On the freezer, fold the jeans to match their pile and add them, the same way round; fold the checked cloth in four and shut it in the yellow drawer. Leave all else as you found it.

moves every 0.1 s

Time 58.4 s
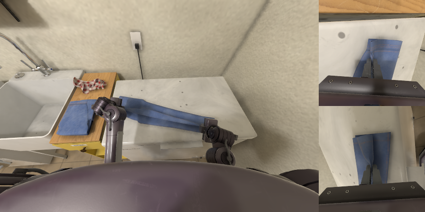C556 R565648314507582557490557419004e549612194 L443648342507588547511453587004e458626239 E500556

R502498499496500500535 L499498500498500501536
R502496499493500501500 L498497499497500501500
L497497499498499501500
R502499499497501500500 L498498500499499501500
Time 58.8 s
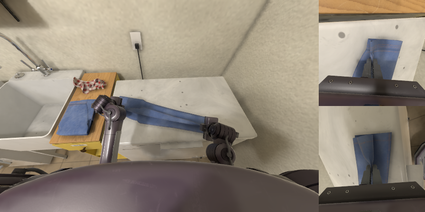C556 R565647314506586551489552415009e554615197 L443647342506590544512456589010e451627240 E500556

R501498498495500500500 L499497499497500501500
R500498496492500501500 L501497496494501501500
R499498494489500501500e536510523 L499497494491500501500
R499497491486500501500e534510527 L498496491488500501500
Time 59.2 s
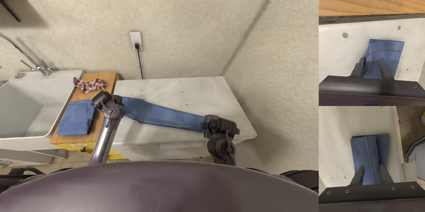C556 R565646312505592539488540409039e566618204 L442646341504594534513466593040e437626244 E500556

R499495488484500502500e524508527 L498495487487500501500
R499492486484500502500e515507526 L498492486489500501500
R498486487487500502500 L499486488493500501500
R499481490490500501500 L499480491498500500500
